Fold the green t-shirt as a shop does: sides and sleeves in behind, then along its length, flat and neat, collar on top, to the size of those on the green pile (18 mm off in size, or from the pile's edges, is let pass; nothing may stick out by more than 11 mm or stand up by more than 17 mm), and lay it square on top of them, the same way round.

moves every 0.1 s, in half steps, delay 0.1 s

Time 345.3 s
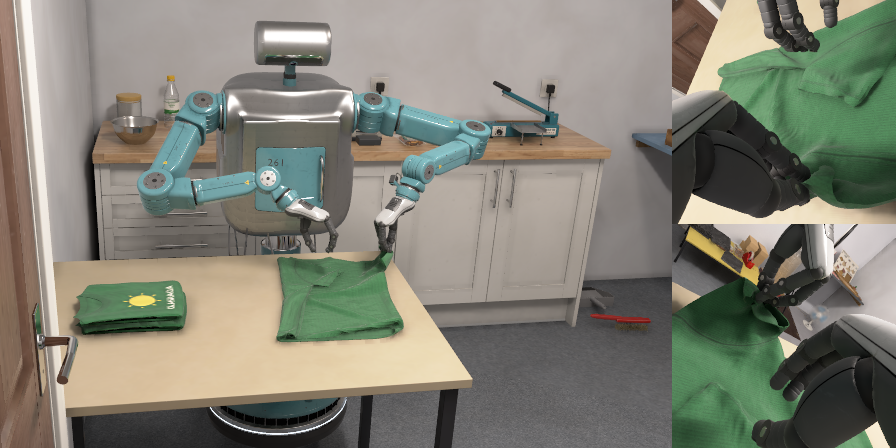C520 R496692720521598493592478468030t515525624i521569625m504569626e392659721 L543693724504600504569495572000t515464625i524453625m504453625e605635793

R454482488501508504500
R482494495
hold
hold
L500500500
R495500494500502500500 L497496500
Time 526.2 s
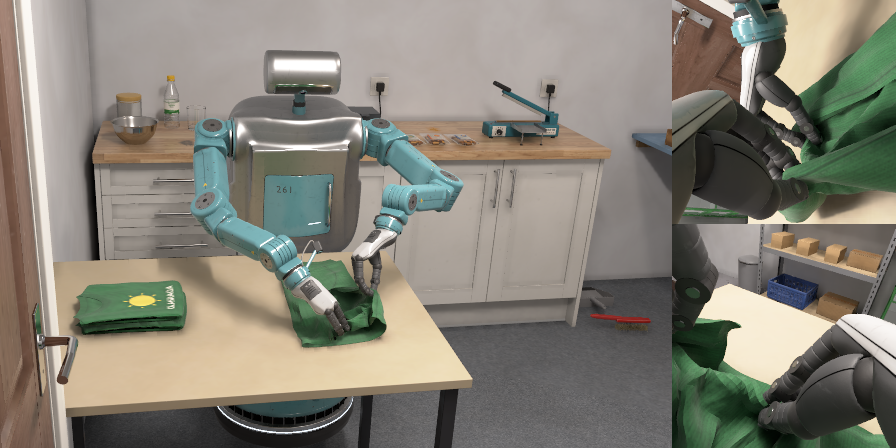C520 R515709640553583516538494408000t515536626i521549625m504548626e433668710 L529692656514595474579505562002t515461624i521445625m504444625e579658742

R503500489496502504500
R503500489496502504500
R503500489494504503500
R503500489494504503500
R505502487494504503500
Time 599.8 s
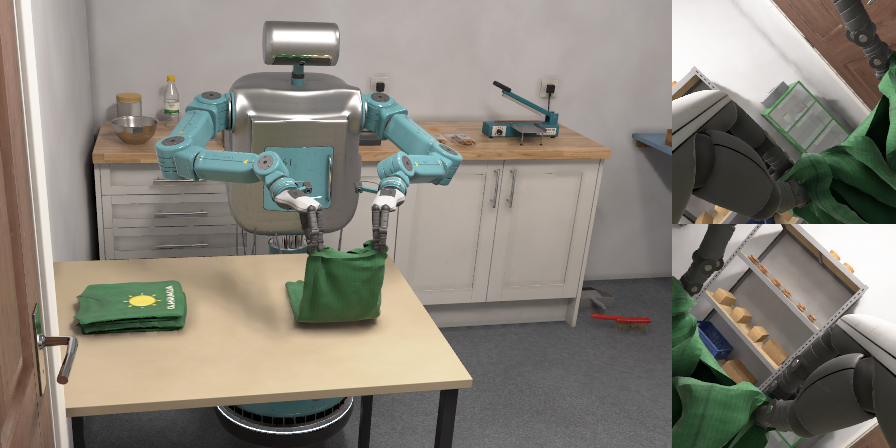C520 R497659636525588459546452425000t517537626i522551626m504547624e411634711 L531659643492588453515548587002t514464625i517447626m504448626e576641747

R505492473 L505494473
R505494476 L504494475
R504496477 L507496478
R504498480 L505498482
R503500486 L503500486
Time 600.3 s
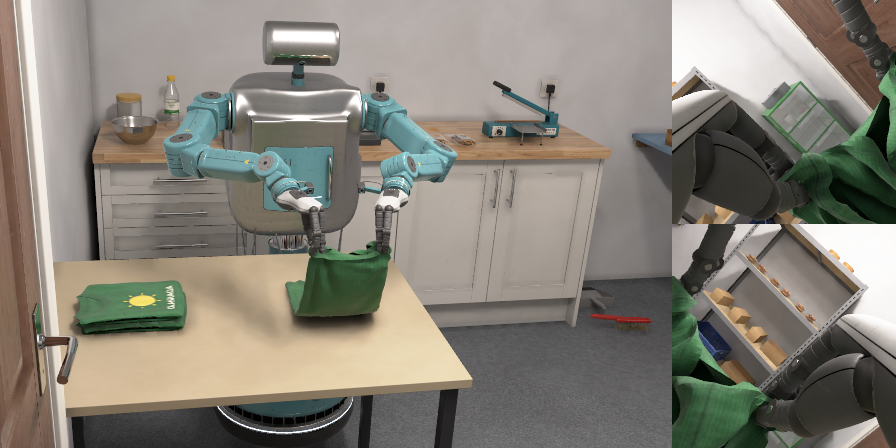C520 R499657630525588459546452425000t517537626i522551626m504547624e416632710 L532658637492588453515548587002t514464625i517447626m504448626e572638744

R503500492
L500498497
hold
hold
hold
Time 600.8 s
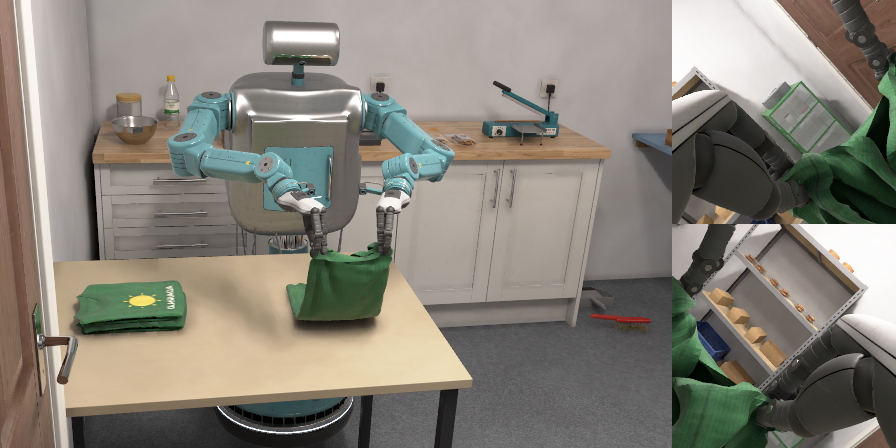C520 R499657629525588459546452425000t517537626i522551626m504547624e417632710 L533657635492588453515548587002t514464625i517447626m504448626e571638744

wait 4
R497504506 L498504504
R497508511 L498508510
R497510514 L497510514
R498510515e486500499 L497512517
R497508517e484500501 L498510518e517504509
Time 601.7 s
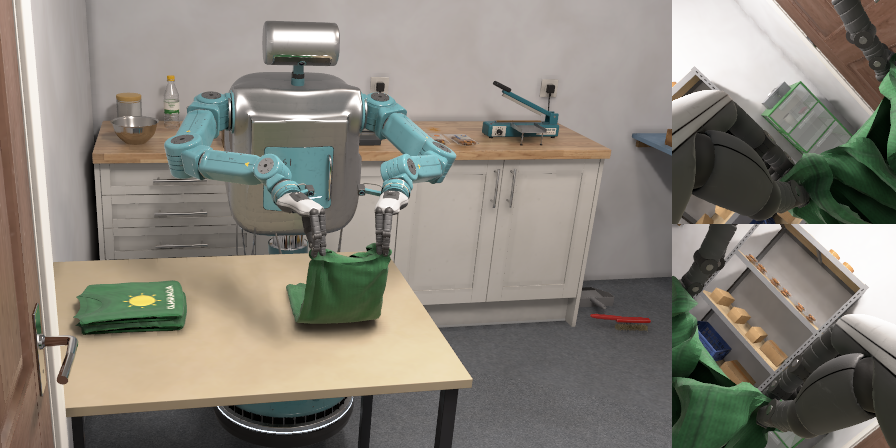C520 R498659631525588459546452425000t517537626i522551626m504547624e415633710 L532659638492588453515548586002t514464625i517447626m504448626e573640745

R495506518 L496506520
R496502523 L495500521
R493500525 L495502524
R495498527 L495498527
R493496528 L493496528
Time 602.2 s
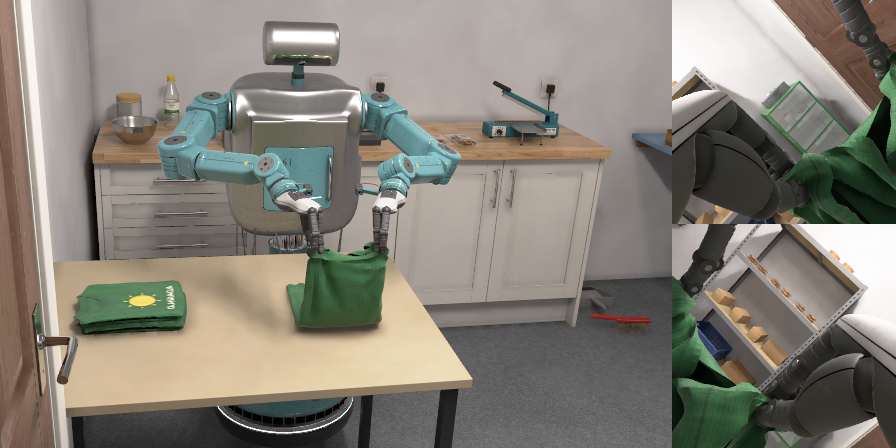C520 R497660637525588459546452425000t517537626i522551626m504547624e410634711 L531660643492588452515548586002t514464625i517447626m504448626e577641748

R495494530 L493494531
R493494531 L493494531
R493496534 L494494532
R494496535 L493498534
R492500535 L493500537
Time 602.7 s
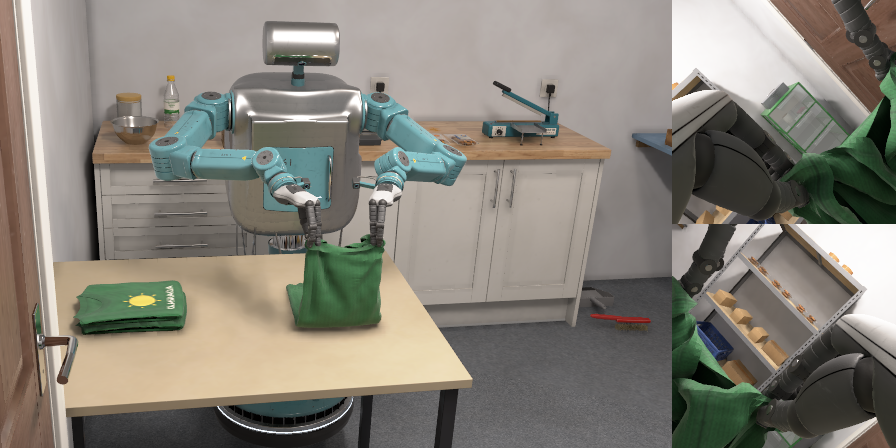C520 R496658645525587458546452425000t517537626i522551626m504547624e405635712 L529659652492588452514548586002t514464625i517447626m504448626e582643752

R493504537 L491504538
R491508538 L491506538
R493510539e480502505 L491510538
R493514539 L491512538
R491514538 L493516539
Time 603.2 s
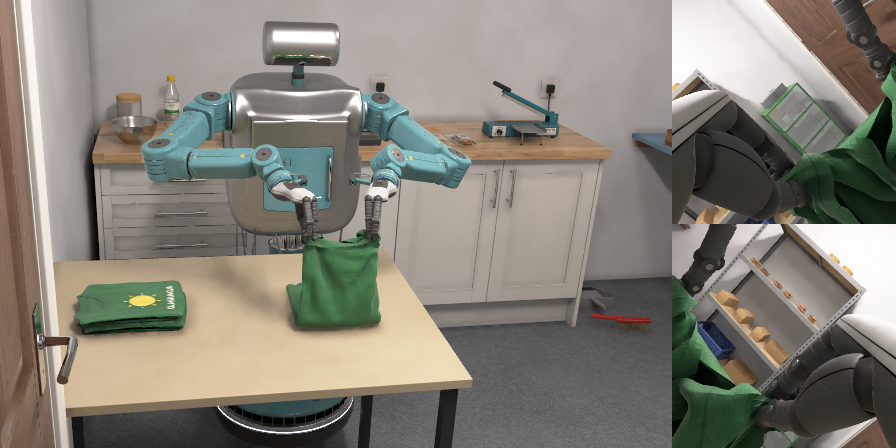C520 R494660655525587458546451425000t517537626i522551626m504547624e400637713 L527660662492588452515548586002t514464625i517447626m504448626e586646756

R491516538 L491516538e513508518
R491516538 L493518537
R493520537 L492518535
R493522534501500501500 L493520534
R493522531 L492522532503500500500
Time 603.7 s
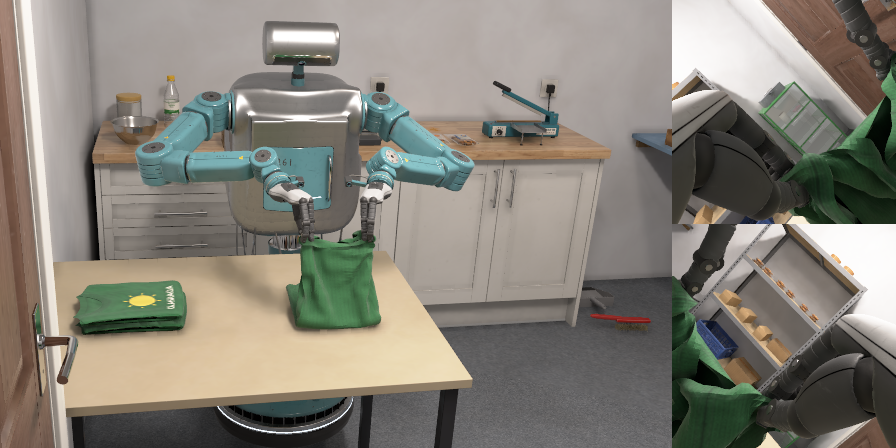C520 R492665665525588459546452425000t517537626i522551626m504547624e396641716 L525665671492588452515548586002t514464625i517447626m504448626e589650761

R495524530501500501500 L493524531
R495526530503498500500 L495526530503500500500
R495528530504500502500 L496528528503500500500
R495530527 L493530528
R495530527503500503500 L492530527503500500500
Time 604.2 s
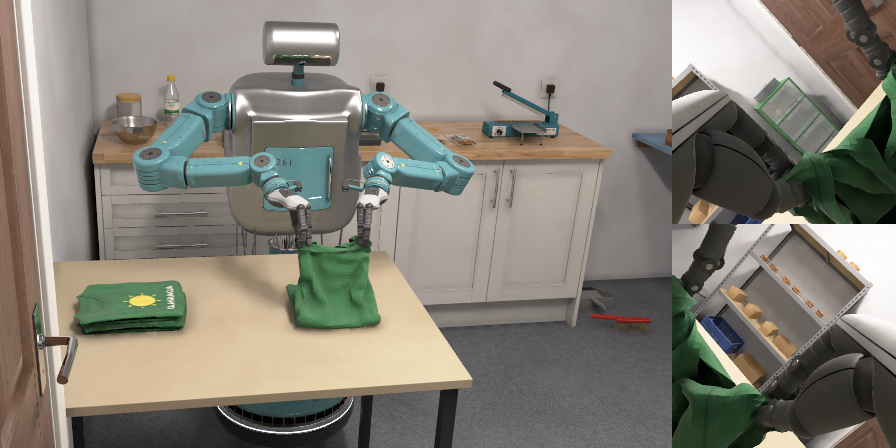C520 R490672673524589461546454424000t517537626i522551626m504547624e394645718 L524672679492589454515546587002t514464625i517447626m504448626e590654765

R495528524 L495528524504500499500
R495528524e494508505 L495528524
R496528523501500501500 L496526523
R495526521504500502500 L496526523503500500500
R495526521 L495526521e504506510
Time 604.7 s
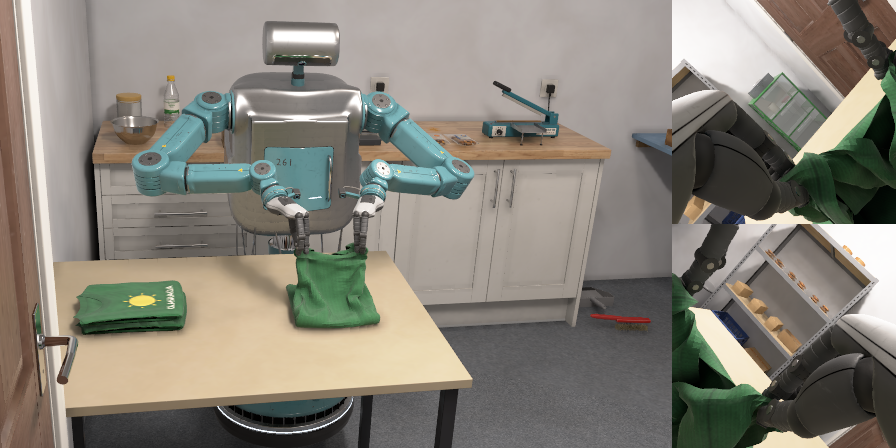C520 R489679679523590462547456424000t517537626i522551626m504547624e393648719 L523679685493590456515544588002t514464625i517447626m504448626e591657768

R496526520 L494526520503500500500
R498524518501500501500 L495524518503500500500
R498524518503500503500 L497524517504500499500
R497522517 L498522515
R497522514503500500500 L497522514
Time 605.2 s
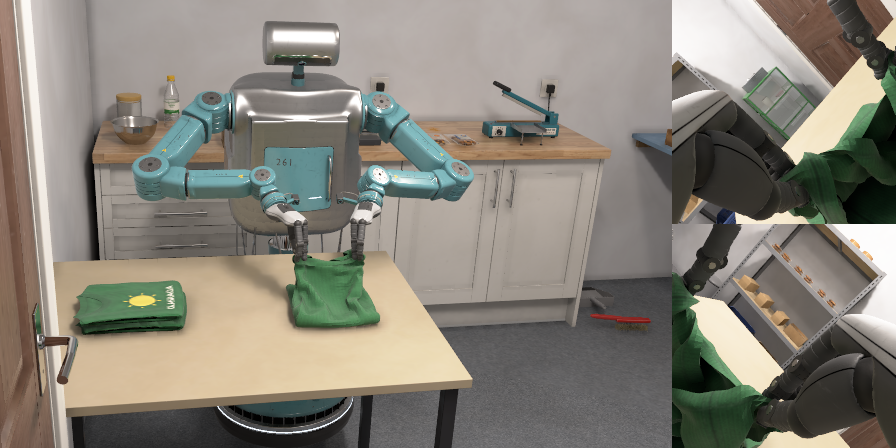C520 R488686684522591464548458423000t517537626i522551626m504547624e392652721 L522685690493591459515542590002t514464625i517447626m504448626e591660771

R497520514503500500500 L497522514503500500500
R498518513501500501500 L498520513
R497520511501500501500 L498518513503500500500
R498518510501500501500 L497516511
R497516508501500501500 L497516508501500499500
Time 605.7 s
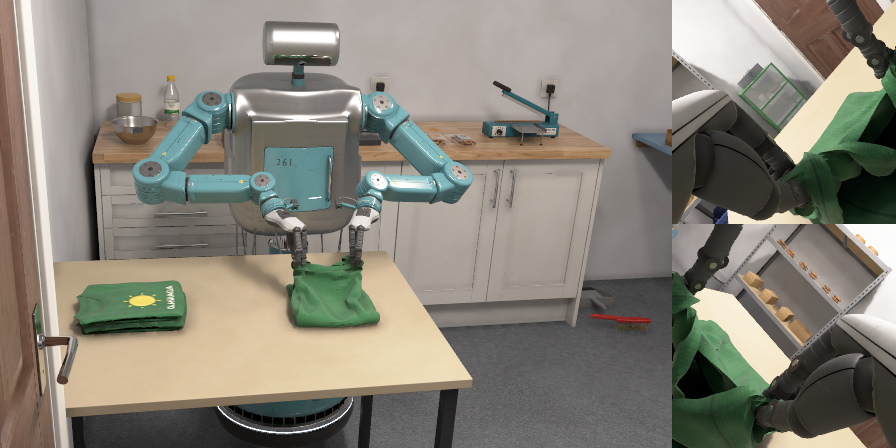C520 R487691687521591465548460422000t517537626i522551626m504547624e392655723 L521690693493592461515540590002t514464625i517447626m504448626e591662773

R500514508 L498516507501500499500
R498514507503500500500 L498514507
R500512506 L498510507503500500500
R498506504501500501500
L500502500
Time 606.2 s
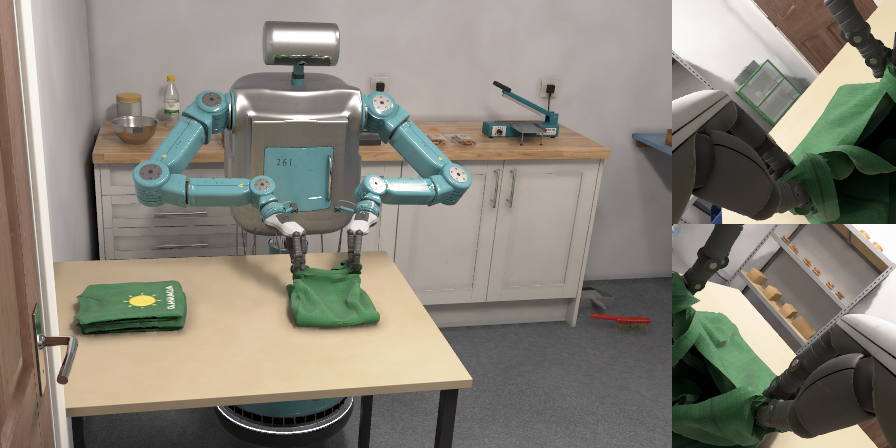C520 R487694688520592467548461421000t517537626i522551626m504547624e391656724 L520694695494592462515538591002t514464625i517447626m504448626e590663774

hold
hold
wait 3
R500504500 L500504503
R498508504 L500508506
R498512507 L498512507
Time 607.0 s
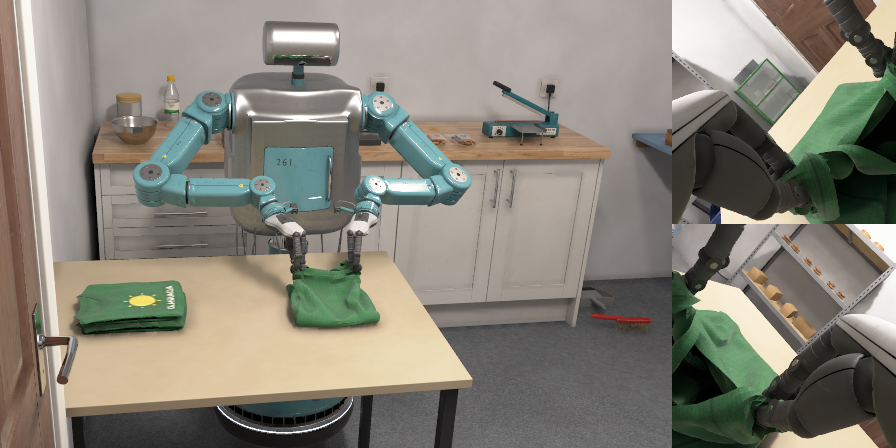C520 R487694689520592467548461421000t517537626i522551626m504547624e391657724 L520694696494592462515538591002t514464625i517447626m504448626e590664774

R498514507 L498514507
R500518508501500501500e500502500 L497516508
R498520510 L498518510503500500500
R497518508501500501500 L498520510
R497520508504500502500 L500520508503500500500
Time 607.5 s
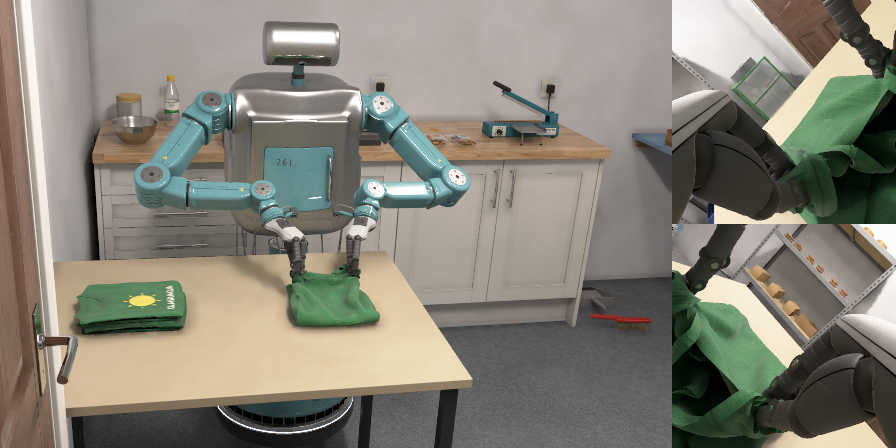C520 R486699691519593467549462421000t517537626i522551626m504547624e391658725 L520699698494593463515537592002t514464625i517447626m504448626e590666776

R498520507 L498520507504500499500
R500520508504500502500 L498520507
R498518507 L498520507504500499500
R498516507503500503500 L501518507e501498501
R498516504503500503500 L500516506503500500500
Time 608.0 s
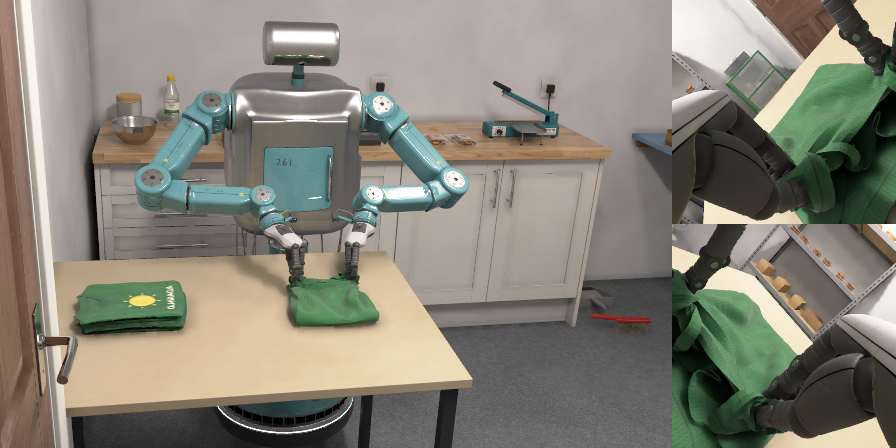C520 R486704693518594470549465420000t517537626i522551626m504547624e392660726 L520704700494594466516534593002t514465625i517447626m504448626e589667777

R500514503 L500512503503500500500
R500512503503500500500 L500512503504500499500
R499508501 L500508503
R499506501501500501500
hold
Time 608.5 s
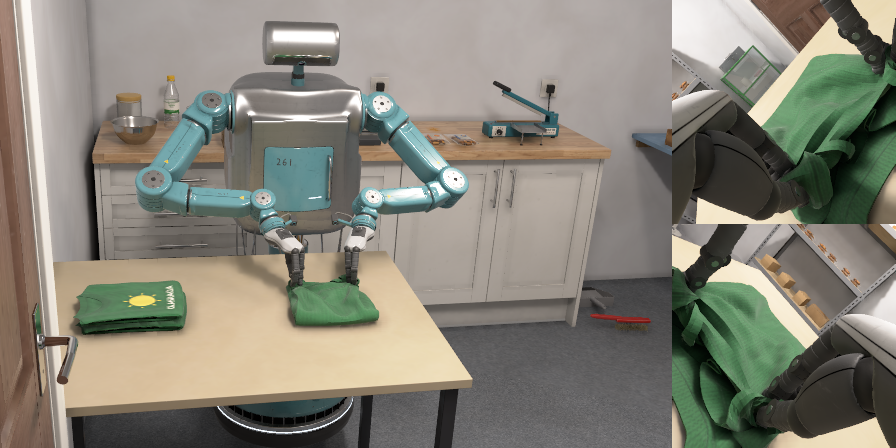C520 R486706694517594472549467419000t517537626i522551626m504547624e392661726 L520706701495595468516532593002t514465625i517447626m504448626e589667777

hold
hold
hold
L500502500
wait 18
Rt501525490i498484493m501495497 Lt504476491i502516493m500508496
R501498499t500513495i499495498m500504500 L501498499503500500500t503487495i503506497m500499498
R500498497503500500500t500495498i501512500m500516501 L500498497t502504499i503488501m500488500
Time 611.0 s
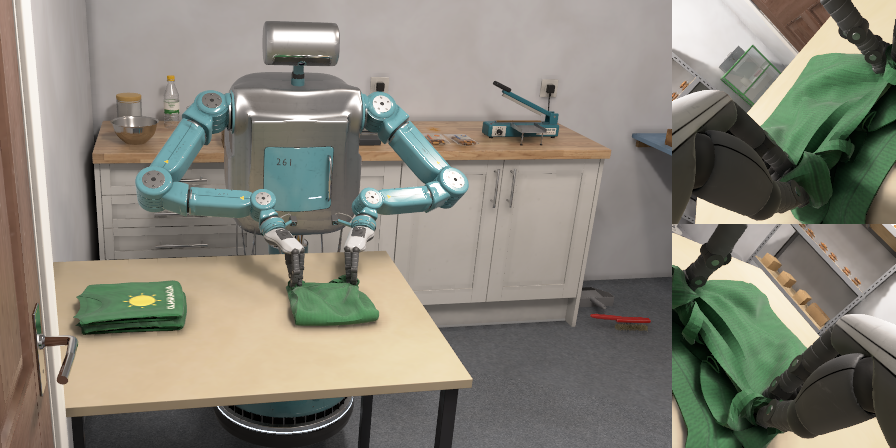C520 R486707694517595472550468419000t515537626i518551626m504547624e392661726 L520706701495595468516532593002t514465625i517447626m504448626e589667777

Rt500484499i503520500m500520501 Lt501514500i503482500m500484500
R500498497501500501500t500482499i501519500m501516500 Lt500517500i501483499m500485499
Ri500513499m500513500 L501500499501500499500t500512500i501489499m500489500
R501498499501500501500t500496500i500504499m500507500 L500498497503500500500t500504500i500496500
Li500499500m500498500
